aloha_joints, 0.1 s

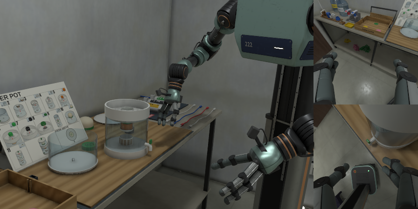R joints -39 51 128 40 -54 126, 326 -300 155, 35 23 -91, -8 -96 -27, 77, tips 0 -48 145, 12 47 147, -12 46 147. L joints -4 33 101 64 -45 51, 565 294 232, 71 -44 -55, -54 -84 -2, 126, tips 0 75 145, 12 -74 147, -12 -74 147. Torso joints 839. Base. Camera 1075 787 597, -52 -81 -27, -85 52 5
[-0.071, 0.583, 1.762, 1.121, -0.790, 0.892, 1.00, 0.000, 0.075, 0.145, 0.012, -0.074, 0.147, -0.012, -0.074, 0.147, -0.678, 0.897, 2.240, 0.700, -0.945, 2.204, 0.61, 0.000, -0.048, 0.145, 0.012, 0.047, 0.147, -0.012, 0.046, 0.147, 0.839, 0.000, 0.000, 0.000]

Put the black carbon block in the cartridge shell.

[-0.071, 0.583, 1.762, 1.120, -0.790, 0.892, 1.00, 0.000, 0.075, 0.145, 0.012, -0.074, 0.147, -0.012, -0.074, 0.147, -0.765, 0.948, 2.088, 0.749, -0.709, 2.142, 0.61, 0.000, -0.048, 0.145, 0.012, 0.047, 0.147, -0.012, 0.047, 0.146, 0.839, 0.000, 0.000, 0.000]
